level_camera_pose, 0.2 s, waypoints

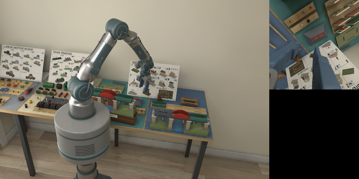R 97 920 1578, -11 95 29, -54 -30 79, 43. Base. Camera 1102, 3 52 86, 100 -5 0
R524730645489595529446470579043 B500500500

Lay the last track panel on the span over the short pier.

R517728657485593534435465568039
